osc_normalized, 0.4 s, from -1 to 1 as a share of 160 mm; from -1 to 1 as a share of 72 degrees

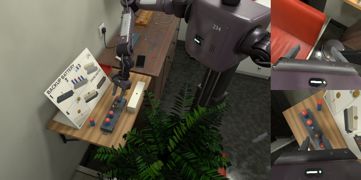R 468 -245 993, 42 10 -90, 24 -97 0, 44. L 139 446 1060, 49 -28 -83, -47 -88 3, 110. Base. Camera 816 441 1879, -39 -55 -74, -83 56 1

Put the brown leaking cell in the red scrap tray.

[0.075, 0.010, -0.125, 0.003, -0.004, -0.025, 0.20, -0.003, 0.001, 0.000, 0.000, 0.000, 0.000, -1.00, 0.000, 0.000, 0.000]
